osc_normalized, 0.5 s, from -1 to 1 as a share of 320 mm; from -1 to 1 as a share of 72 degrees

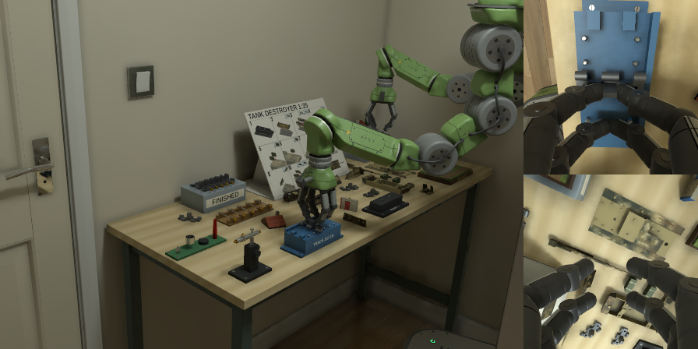R 467 -301 177, 0 0 -100, -99 -17 0, 29, tips 18 -22 146, 18 22 147, -18 22 147, -18 -22 147. L 426 403 72, -1 0 -100, 96 -27 -1, 6, tips 18 10 146, 18 -12 147, -18 -5 145, -18 5 145. Base. Camera -60 1680 658, 43 -84 -33, -88 -47 3

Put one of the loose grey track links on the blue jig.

[0.019, -0.001, -0.005, -0.001, -0.003, 0.031, 0.53, 0.000, 0.000, 0.000, 0.000, 0.000, 0.000, 0.000, 0.000, 0.000, 0.000, 0.000, 0.000, 0.000, 0.001, -0.013, 0.000, 0.000, 0.000, 1.00, 0.000, 0.013, 0.007, 0.000, -0.020, 0.014, 0.000, -0.016, 0.011, 0.000, 0.016, 0.011, 0.000, 0.000, 0.000]
